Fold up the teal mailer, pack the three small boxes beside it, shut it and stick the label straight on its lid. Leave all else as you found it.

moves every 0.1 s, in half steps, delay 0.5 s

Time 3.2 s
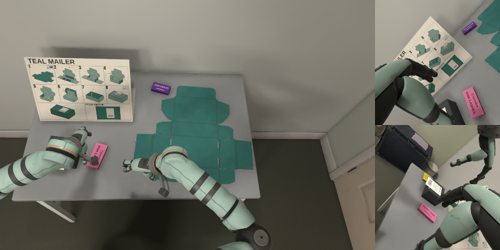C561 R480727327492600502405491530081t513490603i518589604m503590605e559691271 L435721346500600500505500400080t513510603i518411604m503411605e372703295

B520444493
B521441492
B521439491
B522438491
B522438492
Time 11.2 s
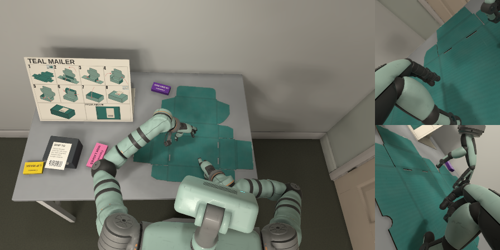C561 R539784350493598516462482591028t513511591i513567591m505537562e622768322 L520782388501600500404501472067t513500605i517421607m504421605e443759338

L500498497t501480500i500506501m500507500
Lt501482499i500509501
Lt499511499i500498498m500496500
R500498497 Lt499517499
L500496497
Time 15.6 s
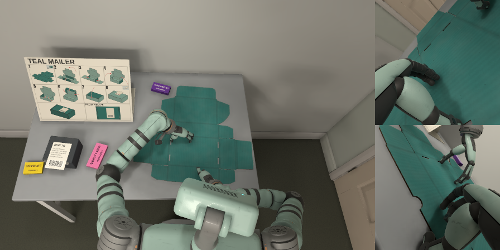C561 R539797345494599516461483591028t513511590i513567591m505537562e625772316 L517794390503600501400503495070t512502604i518419605m503420605e447764336

R500504508t497502500 L500518500t502499501
R500500508t496503500 Lm501496502
R500488508t496504499
R500472511
R500456517t496505498e497480523
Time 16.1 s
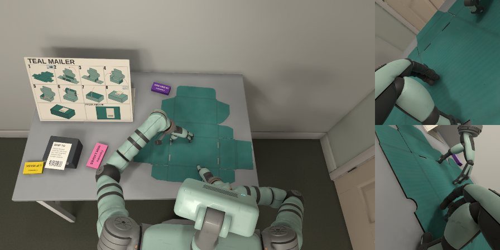C561 R539797348494599516462483591031t515509591i513567591m505537562e625771318 L517794390503600501400503495070t512502604i518419605m503419605e447764336

R500446525t497506498e495470530 Lt502499500
R500448537t499503499
R501454544t502500500 Lm501496501
R502468551t502498500 Lt501500500
R502480557
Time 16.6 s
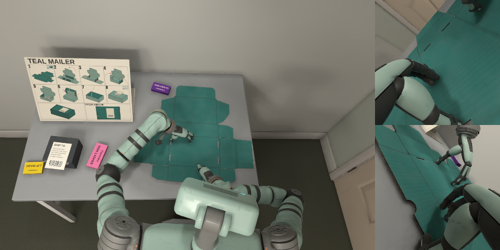C561 R540794348494599516462483591032t514508592i513567591m505537562e624771318 L517794390503600501400503495070t513502605i518419605m503419605e447764336

R502492557
R502500557500500500500 Lt500500501
R501512550
R498522541
R500526531
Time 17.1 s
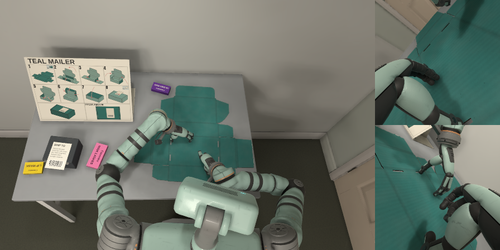C561 R540782359494598516462482591027t512512590i513567591m505537562e624762326 L517794390503600501400503495070t514502604i518419605m503419605e447764336

R501524521 Lt500499500i500502500m501499500
R501518513 Lt500494501i500505501m501502500
R500514508 Lt500488501i500508501m500504500
R500514506
R500512500 Lt500490501i500505501
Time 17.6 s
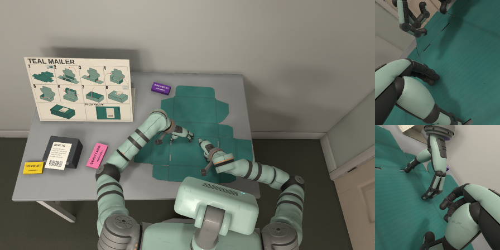C561 R540784373494599516462483591028t513511590i513567591m505537562e623760328 L517794390503600501400503495070t513502605i518419605m503419606e447764336

R499506499 Lt500492501i500504501m501503501
R500502500 Lt500494501i500503501
Li500503500
Lt500491500i500505500
R500498497 Lt501487500i500507500m501505500
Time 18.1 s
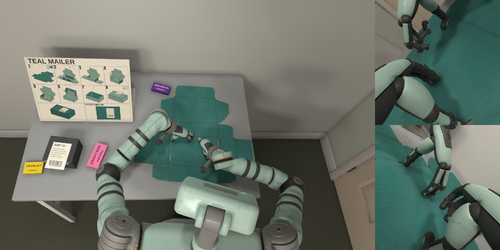C561 R540790377494598516462483591028t513511590i513567591m505537562e622762327 L517794390502600501400502495068t513501605i517422606m503419605e447764336

R500496480 Lt501488501i500506501
R500496460e510504493 Lt500491501i500504501m501504501
R501496441500498500500 Lt500493501i500503501m501502501
R502496425 Lt500496500i500501500
R504496415 Lt500497501m501501501
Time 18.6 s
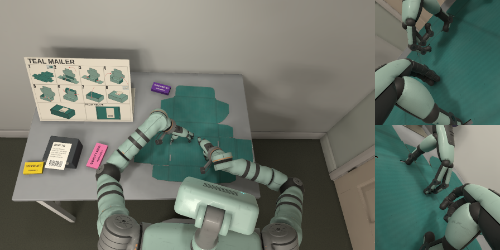C561 R540791377494598516462483591028t513511590i513567591m505537562e623762327 L517794390502600501400502495068t512501605i517422606m503419605e447764336

R502500414499498501500 Lt500498500i500500499
R501512426 Lm501500501
R499526445499498499500e503522475 Lt500498500i500499500
R500530466 Lt500499500
R500528483
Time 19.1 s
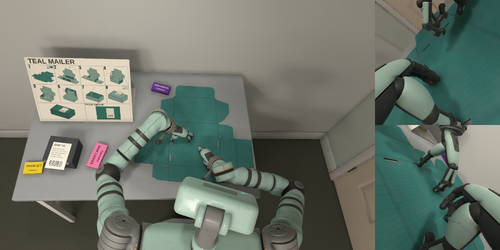C561 R540790364493598517461482590028t513511590i513567591m505537562e625765323 L517794390503600501400503495067t512501605i517422606m503420605e447764336

R500520494
R500512503 Li500499500
R500508503
hold
hold
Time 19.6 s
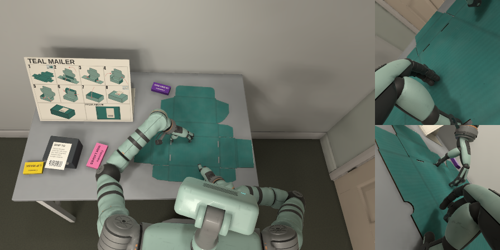C561 R541795347493598516460482590028t513511590i513567591m505537562e626772315 L517794390503600501400503495068t512502604i517421605m503420605e447764336

hold
R501506510
R500504517
R500504520t500499501
R501504518
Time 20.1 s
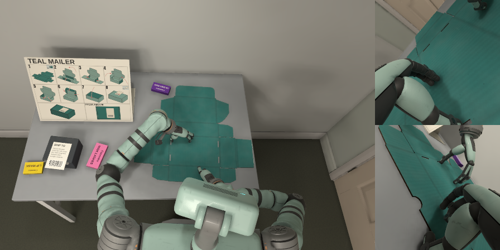C561 R540797346493599516459483590028t513512590i513567591m505537562e626773314 L517794390503600501400503495068t512502604i517421606m503420605e447764336

R501504516
hold
R500504511t497503500
R498502510t497504499
R498490510t496505499
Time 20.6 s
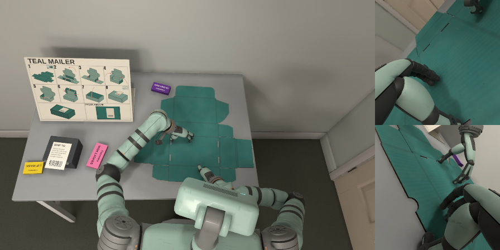C561 R540797348493599515459483590030t514510591i513567591m505537562e626772315 L517794390503600501400503495068t512502604i517421606m503420605e447764336

R500474511e498488516
R498456518t496506498e495480524
R498446527t496507497e493474530
R498448535t498503498
R501456544t501499500
R501468552
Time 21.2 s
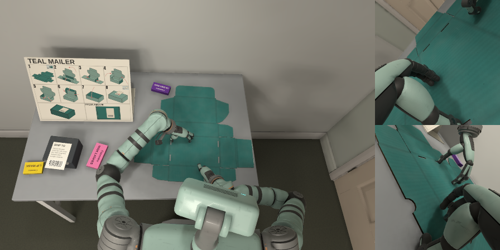C561 R541796349493599515459483590032t515507592i513567591m505537562e626771316 L517794390503600501400503495068t512502604i517421606m503420605e447764336

R501480555
R499492557
R501500555t501499500
R499512548
R497522540
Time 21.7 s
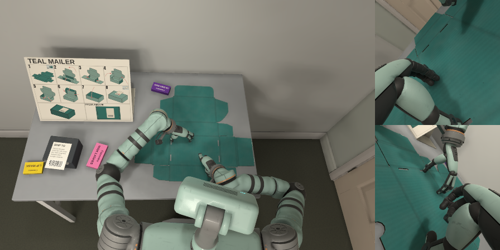C561 R541784357493599516459483590026t511513590i513567591m505537562e625764324 L517794390503600501400503494069t513502604i517420606m503420605e447764336

R498526530
R500524520
R501518513
R500512508
R499512504
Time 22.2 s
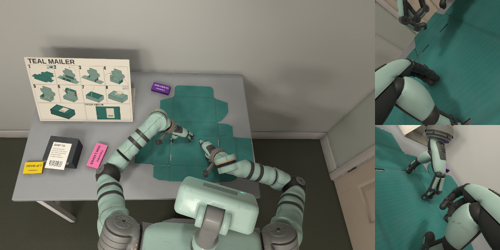C561 R541783372493599516459483590028t513511590i513567591m505537562e624760327 L517794390503600501400503494069t513502604i517420606m502420605e447764336

R500512500
R500506500
R500502500
hold
hold
